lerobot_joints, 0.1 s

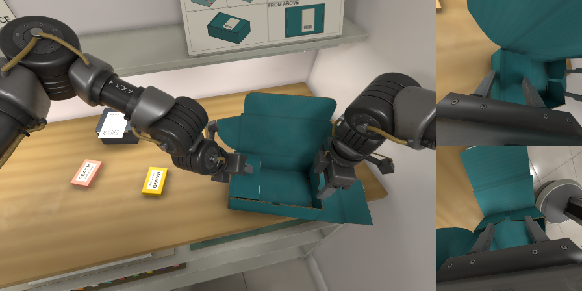R joints 105 21 -117 84 -67 17 51, 591 -192 941, 1 5 -100, -98 -22 -2, 65. L joints 101 14 -114 111 -50 -29 8, 557 22 936, 50 -30 -81, 2 -93 36, 57. Torso joints 725. Base. Camera 226 -60 1471, 57 24 -79, 37 -93 -2
{"right_j1.pos": 104.8, "right_j2.pos": 20.5, "right_j3.pos": -117.3, "right_j4.pos": 83.7, "right_j5.pos": -66.7, "right_j6.pos": 17.2, "right_j7.pos": 50.8, "right_grip.pos": 59, "left_j1.pos": 101.1, "left_j2.pos": 13.6, "left_j3.pos": -113.9, "left_j4.pos": 110.7, "left_j5.pos": -49.6, "left_j6.pos": -28.7, "left_j7.pos": 8.3, "left_grip.pos": 52, "t1.pos": 725.3, "forward.pos": 0.0, "left.pos": 0.0, "turn_left.pos": 0.0}

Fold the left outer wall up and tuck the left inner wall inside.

{"right_j1.pos": 103.5, "right_j2.pos": 20.1, "right_j3.pos": -117.9, "right_j4.pos": 82.5, "right_j5.pos": -66.1, "right_j6.pos": 17.2, "right_j7.pos": 50.0, "right_grip.pos": 60, "left_j1.pos": 102.3, "left_j2.pos": 4.7, "left_j3.pos": -115.2, "left_j4.pos": 103.8, "left_j5.pos": -60.0, "left_j6.pos": -22.0, "left_j7.pos": 17.3, "left_grip.pos": 47, "t1.pos": 724.5, "forward.pos": 0.0, "left.pos": 0.0, "turn_left.pos": 0.0}
